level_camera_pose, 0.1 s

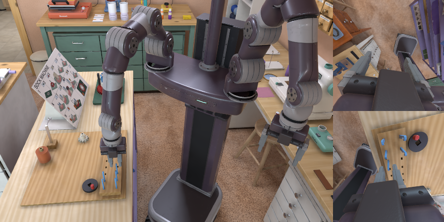R -184 820 696, 0 100 0, -100 0 -10, 24. L 360 584 544, 0 100 0, -85 0 53, 94. Base. Camera 1738, 2 62 79, 100 -3 0
R454705424500600500400500490024 L590646386500600500415500553094 B500500500

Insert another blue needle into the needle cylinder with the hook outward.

R454708424500600500400500490024
